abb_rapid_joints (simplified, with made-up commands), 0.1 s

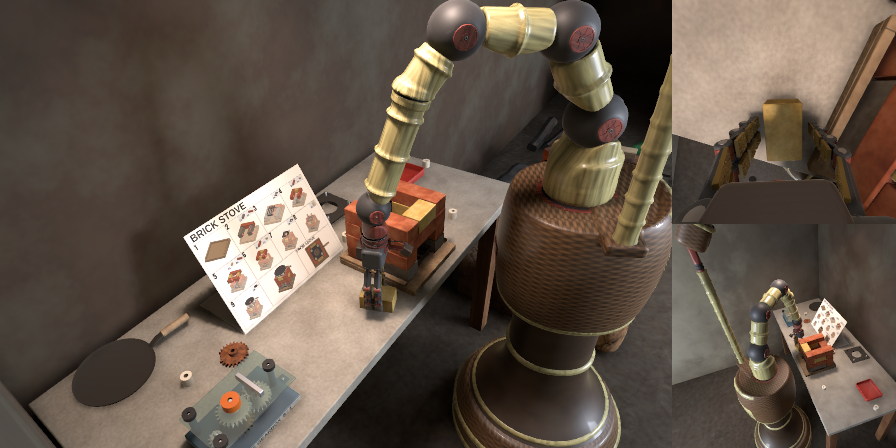R joints -20 28 44 89 0 19 24, 509 172 40, 0 0 -100, -8 -100 0, 78. Torso joints 256. Base. Camera 356 1072 949, 21 -78 -59, -98 -20 -9
MoveAbsJ [-19.7,27.6,44.1,89.1,-0.5,19.1,24.5], v10, fine, tool0;
g_MoveTo 78.2;
Set_torso [256.3];
Set_base [0.0,0.0,0.0];

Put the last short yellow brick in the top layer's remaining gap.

MoveAbsJ [-19.4,27.6,44.0,89.1,0.8,19.1,23.1], v20, fine, tool0;
g_MoveTo 40.2;
Set_base [0.1,0.0,0.0];
